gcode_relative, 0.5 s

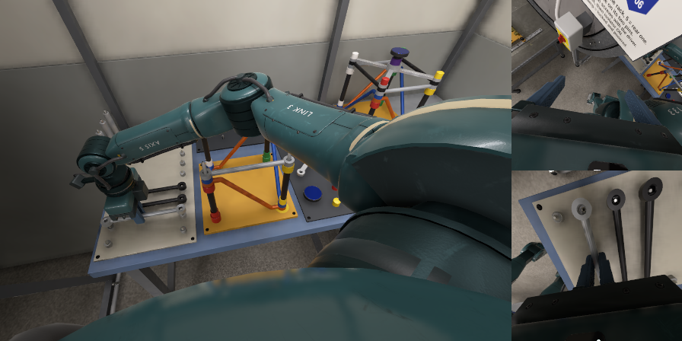R 519 -47 35, -1 1 -100, 86 -51 -1, 10. L 108 322 525, 54 -2 -84, 9 -99 8, 110. Base. Head -42 48. Camera 88 -53 559, 50 -45 -74, -67 -74 0

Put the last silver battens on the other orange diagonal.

T1 G91 G1 X-0.3 Y-59.3 Z119.0 A0.0 B-0.3 C0.5 S0.0
